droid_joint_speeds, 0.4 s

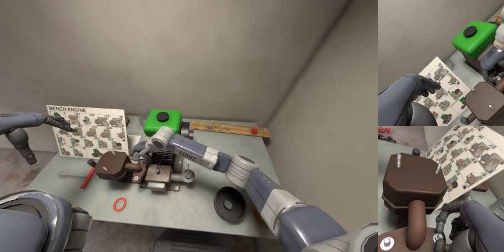R joints -16 53 -61 70 50 -59 16, 385 257 108, -22 13 -97, 50 87 0, 1, tips 17 34 106, 26 56 108, 6 44 69, -10 41 61, -22 40 56. L joints 102 73 -39 110 95 -107 -7, 298 434 362, 0 0 -100, -98 17 0, 96, tips 15 12 123, 21 -106 124, 4 -106 125, -13 -107 122, -28 -104 102. Torso joints 553. Base. Head 5 47. Camera 112 8 674, 68 5 -73, 8 -100 0

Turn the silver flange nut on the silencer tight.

[0.00, -0.06, -0.05, 0.16, -0.40, -0.04, 0.61, 1.00, -0.004, -0.014, 0.009, -0.001, 0.012, 0.011, 0.000, 0.000, 0.000, 0.000, 0.000, 0.000, -0.001, 0.000, -0.002, -0.01, 0.00, 0.00, 0.00, 0.00, 0.00, 0.01, 0.00, 0.000, 0.000, 0.000, 0.000, 0.000, 0.000, 0.000, 0.000, 0.000, 0.000, 0.000, 0.000, 0.000, 0.000, 0.000, 0.000, 0.000, 0.000, 0.000, 0.00, 0.00]
